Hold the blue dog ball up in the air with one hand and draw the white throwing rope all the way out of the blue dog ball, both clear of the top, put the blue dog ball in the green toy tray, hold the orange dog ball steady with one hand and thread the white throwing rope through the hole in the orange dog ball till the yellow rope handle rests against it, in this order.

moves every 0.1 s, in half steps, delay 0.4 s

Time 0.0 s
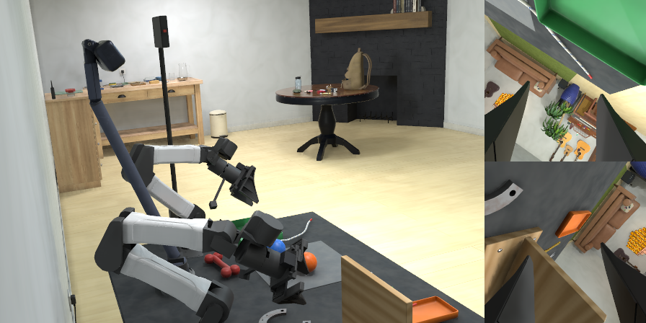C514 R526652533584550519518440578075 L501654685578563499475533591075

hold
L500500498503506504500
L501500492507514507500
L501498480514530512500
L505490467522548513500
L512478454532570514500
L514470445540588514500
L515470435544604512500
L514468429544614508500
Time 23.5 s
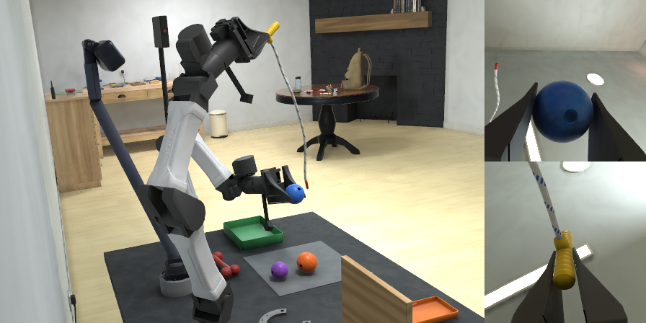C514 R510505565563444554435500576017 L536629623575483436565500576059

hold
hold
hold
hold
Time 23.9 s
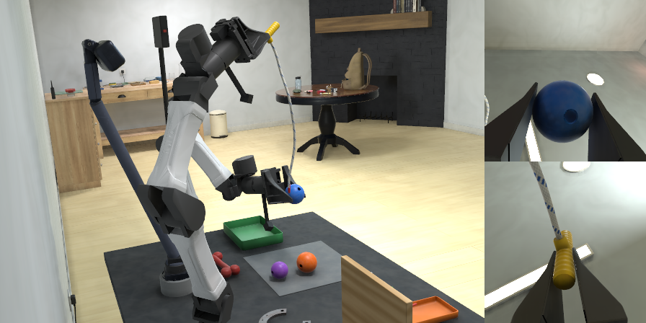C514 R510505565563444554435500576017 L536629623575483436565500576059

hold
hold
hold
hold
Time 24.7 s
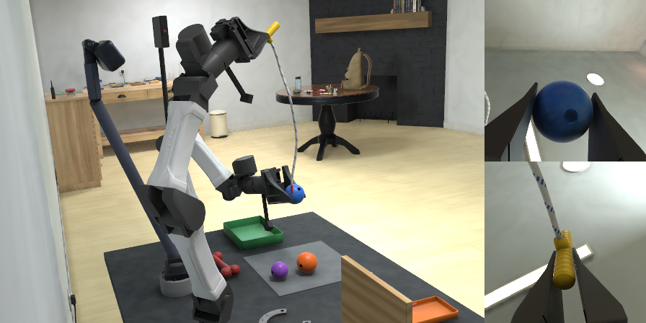C514 R510505565563444554435500576017 L536629623575483436565500576059

hold
hold
hold
hold
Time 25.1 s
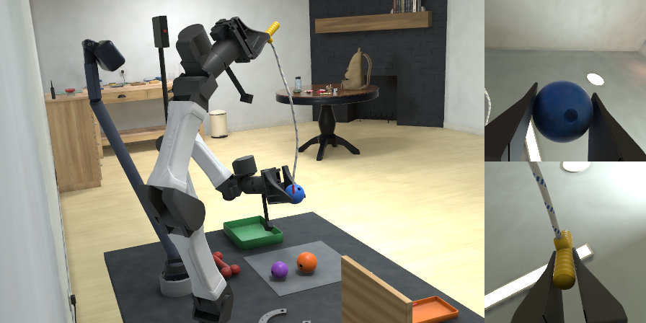C514 R510505565563444554435500576017 L536629623575483436565500576059

hold
hold
hold
hold
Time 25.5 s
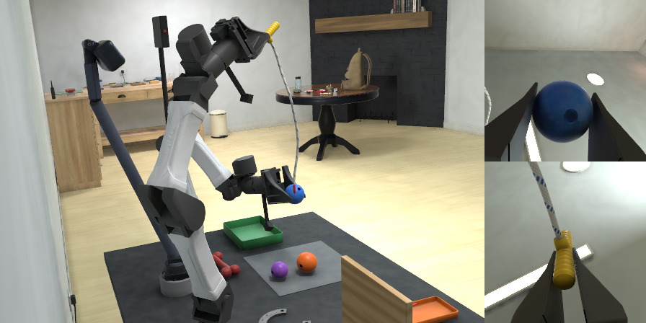C514 R510505565563444554435500576017 L536629623575483436565500576059

hold
hold
L499480508503496492500
L499474522509490493500
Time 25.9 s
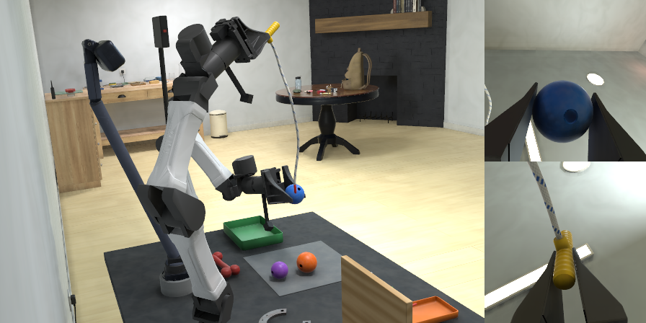C514 R510505565563444554435500576017 L536629623575483436565500576059

L494478539520484497500
L488486554531480502500
L484504573544478510500
L482532583553476521500
L479550592561480532500
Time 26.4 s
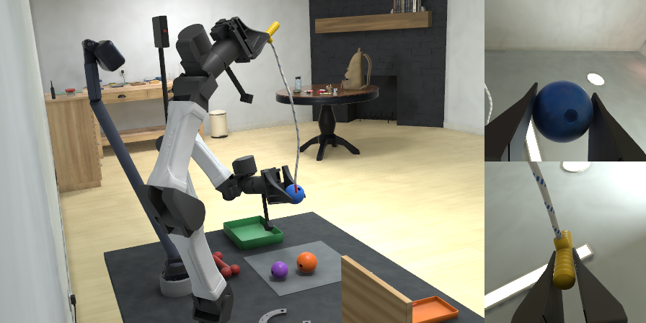C514 R510505565563444554435500576017 L536629623575483437564500577059

L469560595566484539500
L460568601567490545500
L448580602566494549500
L434594606561502558500
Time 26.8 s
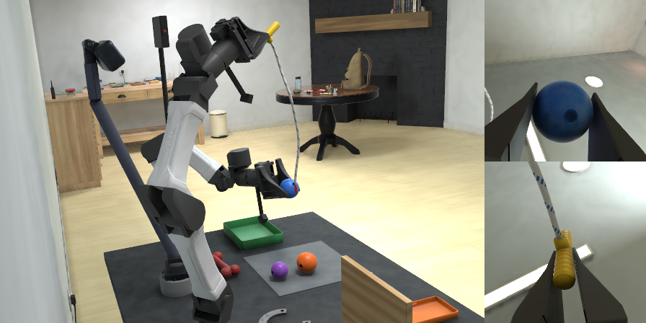C514 R510505565563444554435500576017 L533627631580492441558489581059

L420604604554510565500
L406602604544518566500
L393594600533524564500
L384588593518530558500
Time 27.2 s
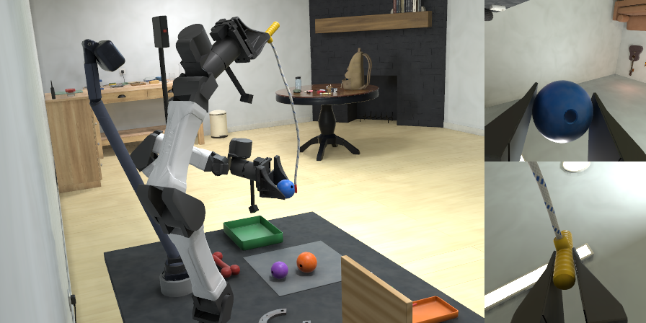C514 R510505565563444554435500576017 L530632643585517449553478582059

L381580584505534552500
L385572573492536542500
L397564559482538529500
L411564543476536518500
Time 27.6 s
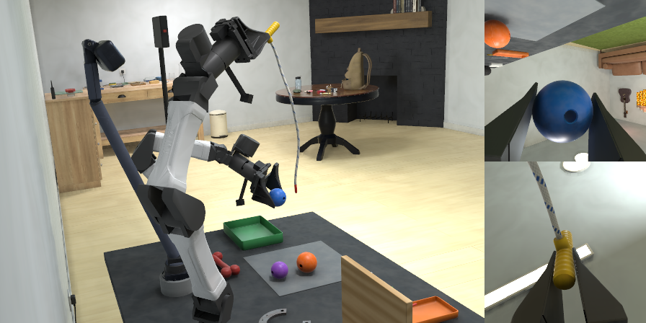C514 R510505565563444554435500576017 L521646663574554461558475577059

L431566524475532508500
L459562510
L486556500490522489500
L499554494496516486500
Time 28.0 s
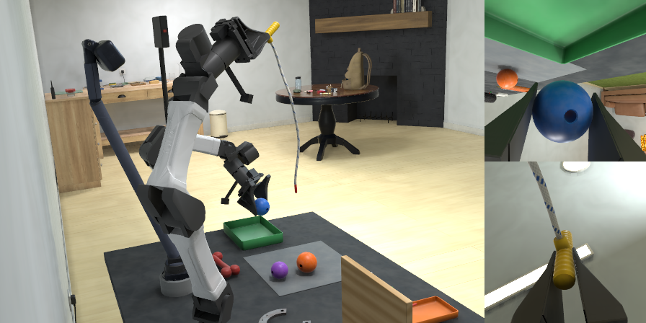C514 R510505565563444554435500576017 L505660679555572458567491574059

L507550493
L512540498
L514530500
L514520502
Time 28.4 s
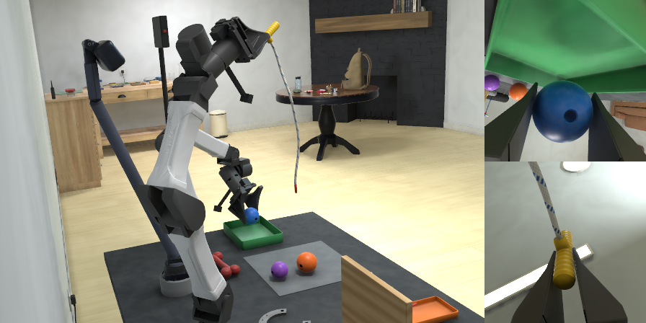C514 R510505565563444554435500576017 L496670684545572447574504568059

L512514500499502490516
hold
hold
hold
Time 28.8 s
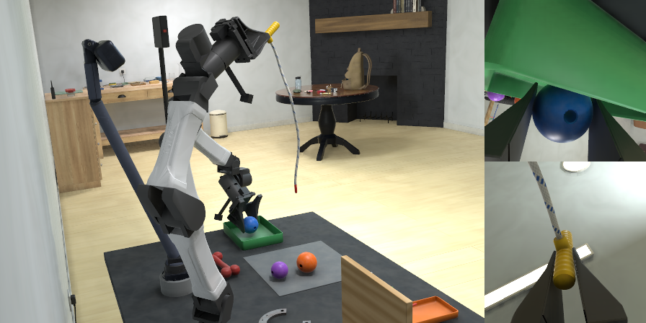C514 R510505565563444554435500576017 L495678684544571445576502565059

hold
hold
hold
hold
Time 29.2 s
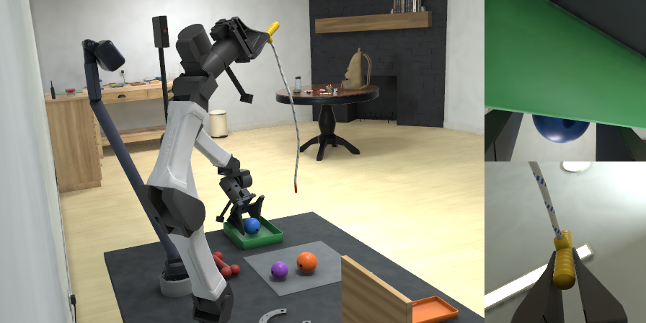C514 R510505565563444554435500576017 L496679684546570445577500564075

hold
hold
R498498498 L499502494
R510504511500502502500 L500488498497500496500
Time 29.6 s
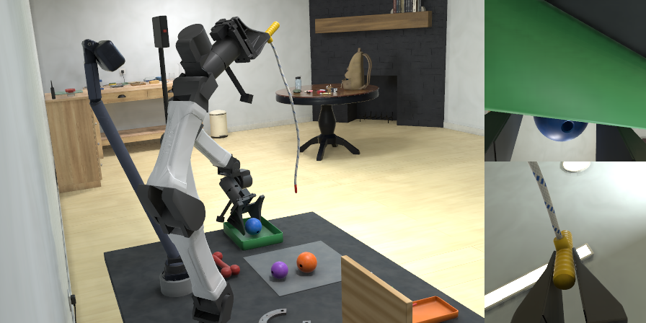C514 R510505565563444554435500576017 L496679684546570445577499564075

R521506519501504504500 L498470502
R519502503502508502500 L493452509499500496500
R512494482504512499500 L488432518504500497500
R510498474500512498500 L489412520504500497500
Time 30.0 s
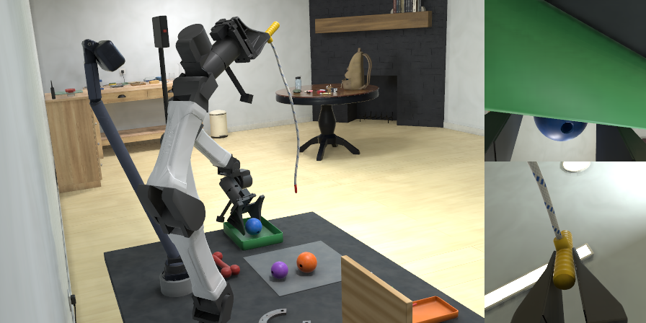C514 R510505565563444554435500576017 L496679684546570445577499564075

R512500472498514500500 L485402508503500504500
R519506477496516501500 L486404484499498520500
R516506482496514501500 L490412459495492537500
R517504477496516501500 L503440433496482557500
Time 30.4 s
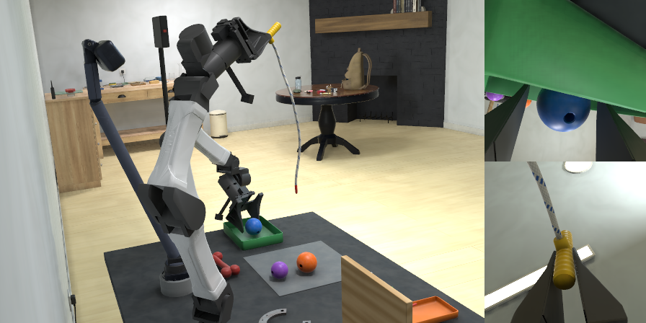C514 R512506566564445553436500577017 L495675685547570446576499565075

R519504475496516501500 L516470415498470573500
R519504475498516500500 L523492404506456584500
R518502473498516500500 L529502403515440589500
R519502475498514500500 L529504405529428589500
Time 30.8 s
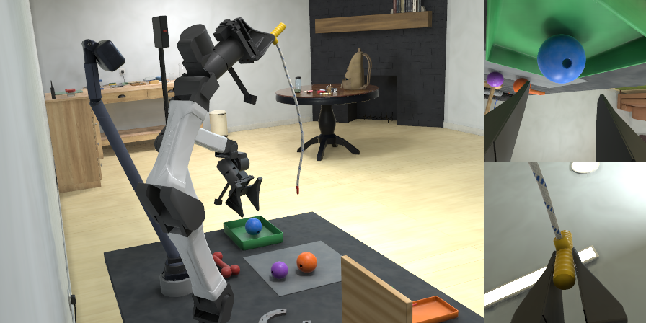C514 R513506563566445550440500580017 L496663687547571447576497564075

R519502475498514500500 L529500405542420583500
R515502480500510500500 L531498403553414571500
R509502491 L534496400561410558500
R517506506498502502500 L536496398567406543500
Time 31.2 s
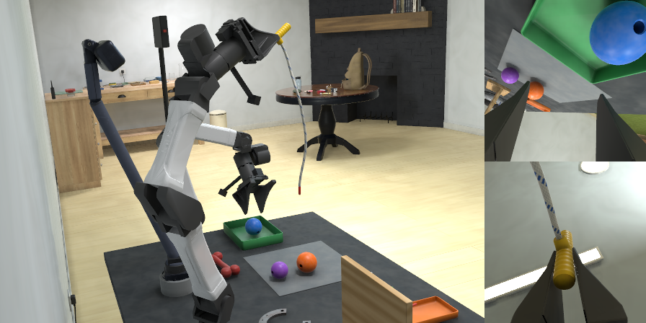C514 R516506560570445546446500584017 L500657670522582448571523566075

R528510514497504505500 L536498398571402530500
R532506512498506502500 L536500396572400512500
R523494495502508498500 L534502396570400498500
R519492489504510497500 L536504396568400480500
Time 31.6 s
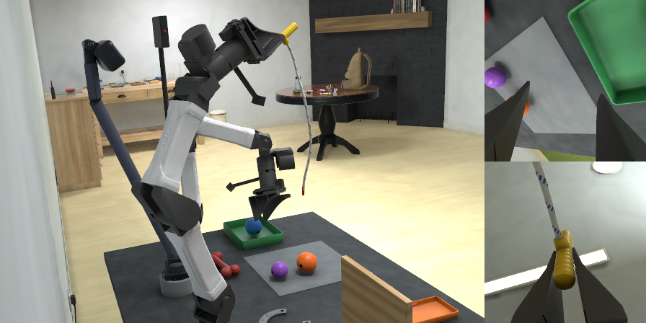C514 R518506557573445541452501588017 L504657656503593464546531583075

R512488486505508495500 L542504397562402467500
R509488491 L548504398554406452500
R507488489505506495500 L555506401544408439500
L563510404530414429500
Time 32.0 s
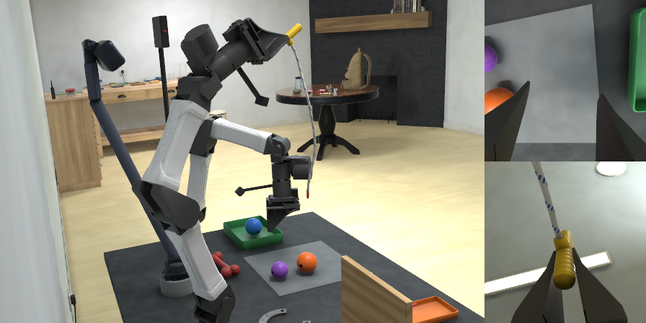C514 R522507557575447539455501589017 L511657636498600495506505600075

L568512409517418421500
L566510428506426418500
L559508447499436421500
L554506466494448430500
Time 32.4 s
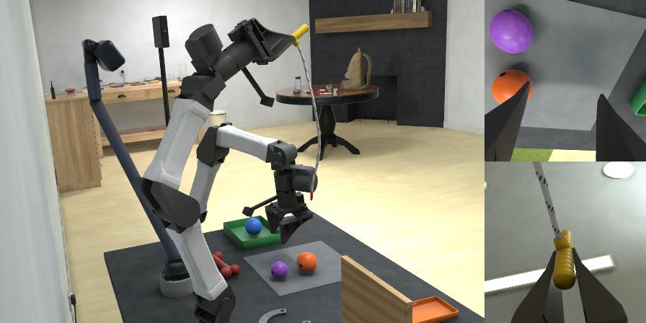C514 R524507556576446536458501591017 L516657620509598518473485595075

L546510483494460444500
L536510497
hold
hold
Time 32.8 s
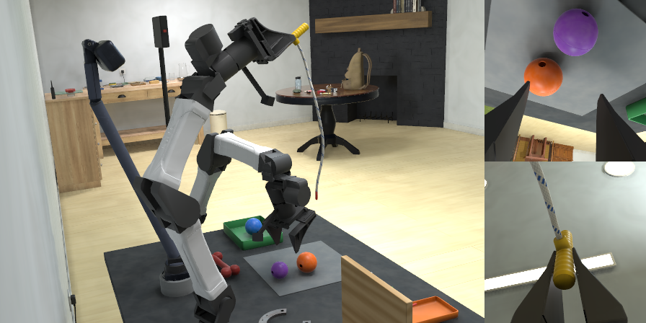C514 R524506555576446535459501591017 L523658605534588533438495578075

hold
hold
hold
hold
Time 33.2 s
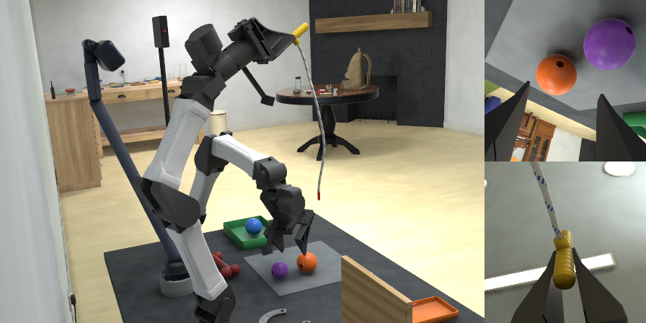C514 R524506555576446535459501591017 L527661603544581538428507569075

L505494503499498494500
hold
hold
hold
